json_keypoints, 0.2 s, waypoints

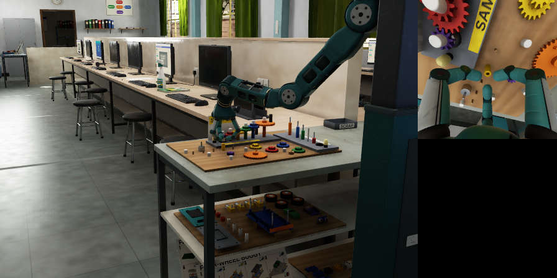R 563 250 823, 0 0 -100, -99 12 0, 24, tips 0 -20 136, 17 10 136, -18 10 136. Base. Camera -960 968 1241, 89 -38 -24, -40 -92 0
{"arm": {"points": [562.5, 249.9, 943.5, 584.7, 247.6, 823.5, 541.0, 252.8, 823.4], "thumb": [0.0, -20.0, 136.2], "index": [17.5, 10.1, 135.9], "middle": [-17.9, 10.4, 136.0]}, "base": [0.0, 0.0, 0.000]}

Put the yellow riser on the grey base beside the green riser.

{"arm": {"points": [562.6, 250.0, 938.0, 584.8, 247.8, 818.1, 541.2, 253.0, 818.0], "thumb": [0.0, -20.4, 135.8], "index": [17.6, 9.7, 135.9], "middle": [-18.2, 10.2, 135.9]}}
